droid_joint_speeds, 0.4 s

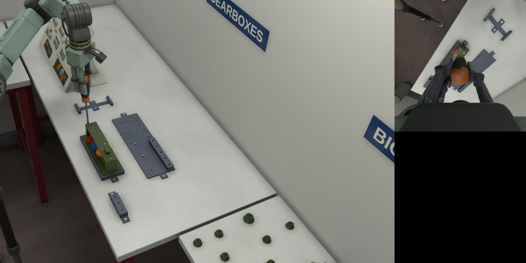R joints -20 109 55 122 -126 -106 141, 441 -235 1044, 0 0 -100, 96 27 0, 31. Torso joints 613. Base. Camera -321 -1193 1921, 63 41 -66, 61 -79 9

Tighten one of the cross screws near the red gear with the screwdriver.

[-0.14, 0.21, 0.06, -0.03, -0.11, 0.17, -0.71, 0.99, 0.001, 0.000, 0.000, 0.000]
